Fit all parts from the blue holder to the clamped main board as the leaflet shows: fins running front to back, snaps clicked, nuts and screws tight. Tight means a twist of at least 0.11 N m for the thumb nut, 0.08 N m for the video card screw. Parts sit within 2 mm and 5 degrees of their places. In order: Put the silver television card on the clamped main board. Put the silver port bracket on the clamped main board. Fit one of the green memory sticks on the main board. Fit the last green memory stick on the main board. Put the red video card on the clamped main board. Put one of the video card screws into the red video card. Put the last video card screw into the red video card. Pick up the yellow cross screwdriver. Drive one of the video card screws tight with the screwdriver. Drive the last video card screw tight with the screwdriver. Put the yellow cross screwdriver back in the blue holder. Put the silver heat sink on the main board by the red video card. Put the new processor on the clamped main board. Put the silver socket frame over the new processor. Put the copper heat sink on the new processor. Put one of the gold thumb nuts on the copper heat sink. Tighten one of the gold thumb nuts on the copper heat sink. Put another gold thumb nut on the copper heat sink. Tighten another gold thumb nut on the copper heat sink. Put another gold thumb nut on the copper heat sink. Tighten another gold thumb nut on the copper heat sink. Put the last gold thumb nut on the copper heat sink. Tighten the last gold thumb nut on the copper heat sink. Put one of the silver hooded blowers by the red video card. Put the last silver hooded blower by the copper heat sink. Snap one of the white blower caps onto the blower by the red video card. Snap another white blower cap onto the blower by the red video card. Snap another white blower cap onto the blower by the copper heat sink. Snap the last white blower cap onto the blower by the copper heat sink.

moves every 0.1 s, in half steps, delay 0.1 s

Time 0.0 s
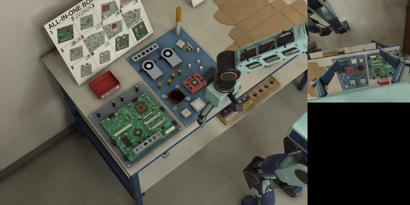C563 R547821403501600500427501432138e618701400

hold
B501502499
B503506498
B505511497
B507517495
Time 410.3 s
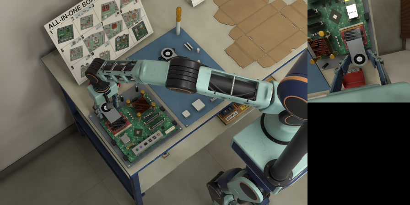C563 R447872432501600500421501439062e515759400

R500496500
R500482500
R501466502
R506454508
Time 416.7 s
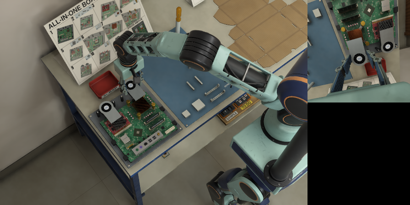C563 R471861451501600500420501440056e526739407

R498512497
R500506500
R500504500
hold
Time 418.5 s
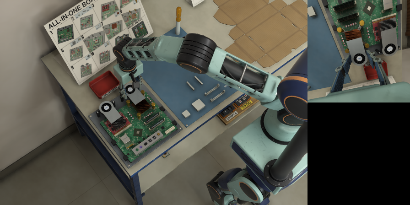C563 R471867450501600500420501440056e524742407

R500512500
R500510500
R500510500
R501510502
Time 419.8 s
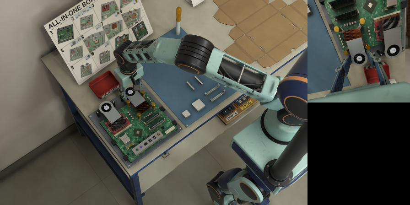C563 R471871450501600500420501439060e522745408

hold
R500496500
R500482500
R501464502
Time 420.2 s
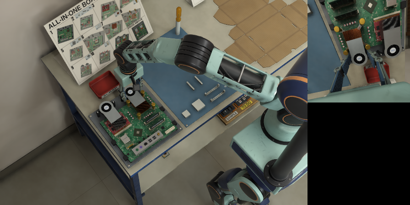C563 R471871450501600500420501440063e522745408

R510454507500494500500
R524454514499484498461
R549468531499468498500
R574488547500452500500
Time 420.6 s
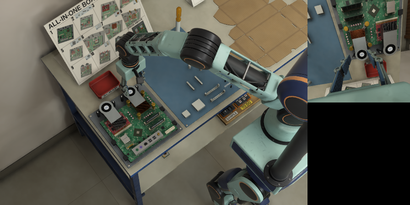C563 R474861452501600500426501432060e526738408

R587498554500444500500
R588498556500444500500e543468545
R588498556500442500500
R588500556502440499500
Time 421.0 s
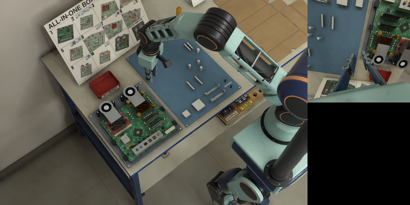C563 R493860464500600500460500408024e535730418

R592500558500440497500
R590500554499442498500
R590500557499442498500
R588502556499442498500
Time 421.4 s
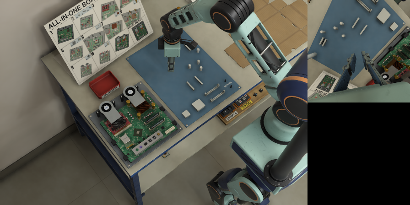C563 R513860476500600500505500400023e547725430

R578510549500450500500
R565524538500458500500
R541540524502472499500
R521548514502486499500
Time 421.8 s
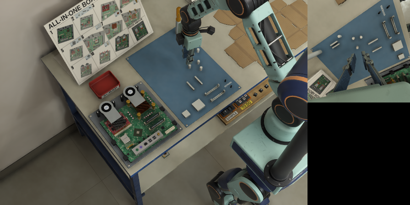C563 R529864486500600499540499408023e558724441

R508538504
R501522502
R501510502
R500506500500500500500
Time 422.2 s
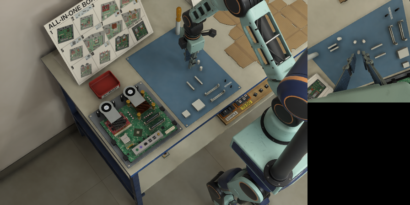C563 R530871487501600500543499410023e558729446

hold
hold
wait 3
R500516500
R499530498
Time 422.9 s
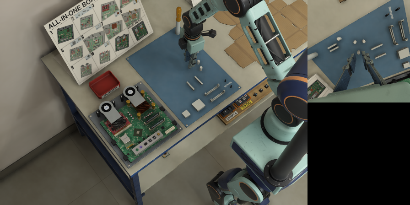C563 R531872487501600500543499410023e558730446

R499528498
R500518500
R500510500
Re492502496
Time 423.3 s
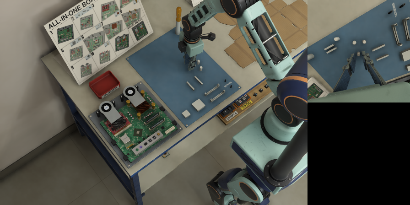C563 R530877487501600500543499410023e556733449

hold
R500498500500500500476
hold
R500500500
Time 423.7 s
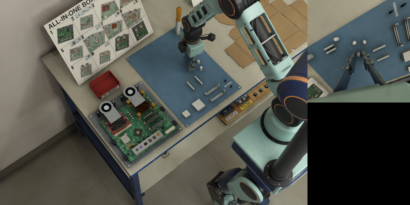C563 R530877487501600500543499410023e555733448

hold
hold
hold
hold
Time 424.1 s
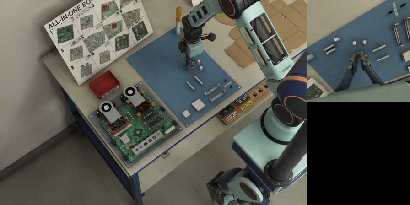C563 R530877487501600500543499410010e555733448

hold
R499484498
R499462498
R500434500
R496418498
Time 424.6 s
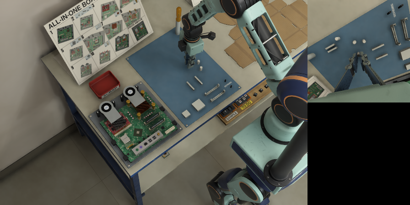C563 R530873487501600500543499410010e556731446

R477426487
R455448471
R431474460
R415488449
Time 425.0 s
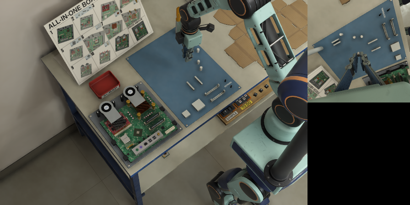C563 R526858484501600500543500410010e558722438

R411498447
R411500447
R413502446
R410502446
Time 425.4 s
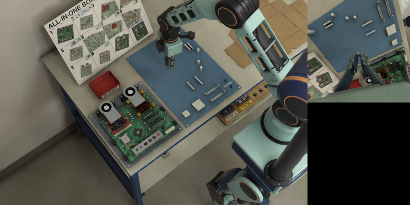C563 R506857473502600500543499410010e549724431

R410500446e456522466
R409500444e455524464
R413500446e458526469
R413500446e460530471
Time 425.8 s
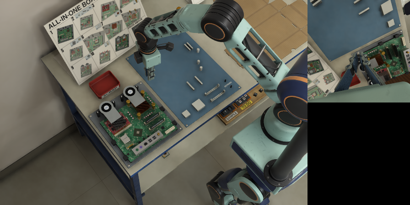C563 R487857461502600500543499410010e539729424

R413502446
R410502446
R410502446
R412500444500498503500
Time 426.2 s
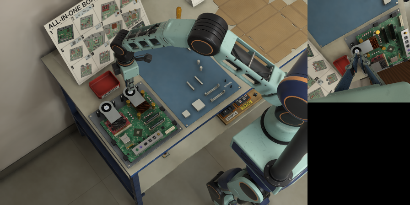C563 R467857449502600500543499410010e530737417

R412500444
R414502448
R419506451
R429512457
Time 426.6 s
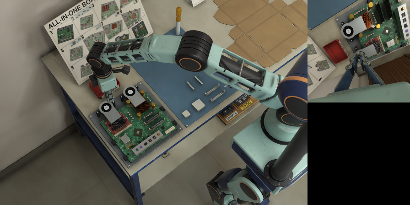C563 R448857437501600500543500410010e521749412

R452522471
R475532484
R491528495
R496516498
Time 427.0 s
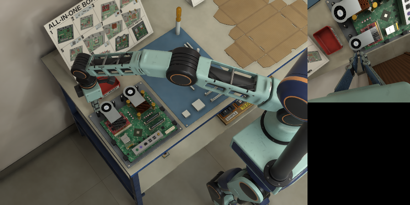C563 R437862430501600501543500410010e516762409

R500506500
R498504501
hold
hold
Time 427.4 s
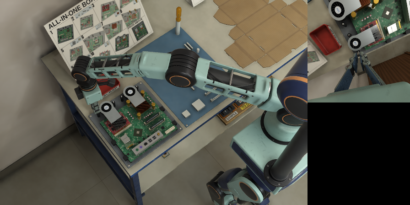C563 R436864430501600500543500410010e515764409

hold
hold
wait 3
R501502502500500497500
R501504502500502497500
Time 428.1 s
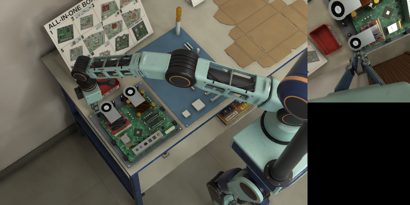C563 R436864430501600500543500410010e515764409

R503508500
R501510502
R501510502
R500510500
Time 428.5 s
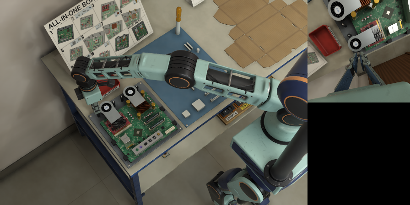C563 R436866430502600501542500409010e515766409

R500510500
R500510500
R500510500
R500510500
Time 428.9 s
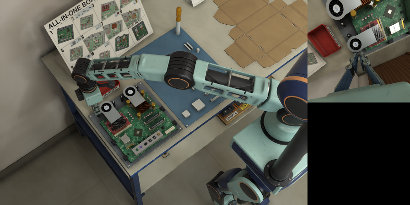C563 R436868430502600500542500409010e514767409

R500510500
R500514500
hold
R500514500
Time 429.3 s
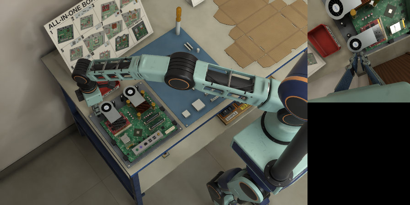C563 R436869430502600501542500409010e514768410

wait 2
R500510500
R500506500499500498510
R500504500499500498508
hold
R500498500
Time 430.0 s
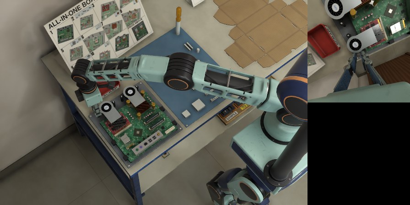C563 R436869430503600500542499409018e514769410

R500496500
R500482500
R505466504
R525460516500496500500
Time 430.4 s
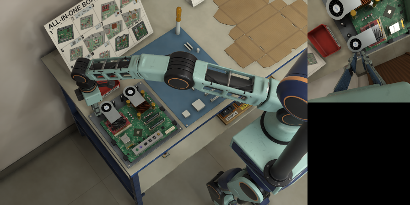C563 R436867430502600500542499409018e514768410

R548464529500494500505
R571478543500492500500e533416513
R586492552500490500500
R591498556500490500500
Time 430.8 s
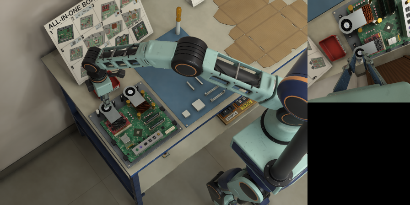C563 R448861437502600500547499412023e520753412

R592498558500490500500
R592500558500490497500
R592500558500490497500
R590500554499490498500
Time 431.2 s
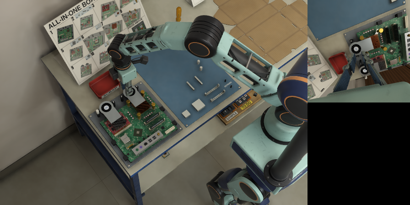C563 R469861450501600500554500416023e529739419

R593498555499490498500
R594498556502490499500
R591500556502490499500
R591500556499488498500
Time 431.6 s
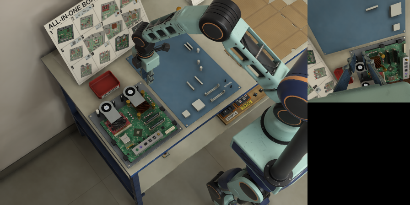C563 R489860462501600501560500420023e539730426

R590500554499488498500e542480531
R591500556500490500500
R590500554499490498500
R591500556500490497500
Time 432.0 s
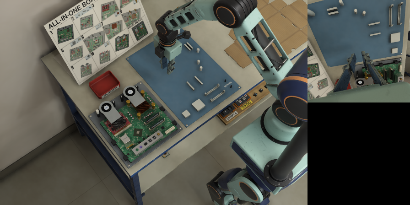C563 R509860474501600500567499426023e550725434

R591500556502490499500
R590498554500490500500
R589502553499490498500
R578512546499492498500
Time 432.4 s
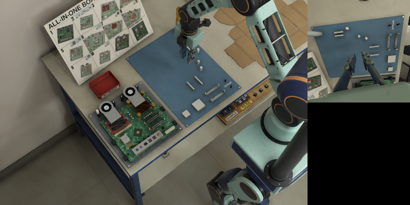C563 R529860486501600500573499431023e561723442

R565526538500492500500
R541542524
R521552514502498499500
R506540505
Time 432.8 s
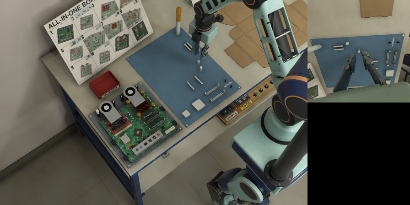C563 R541867493501600499576499435023e569726450

R501522502
R500510500
R500506500
hold
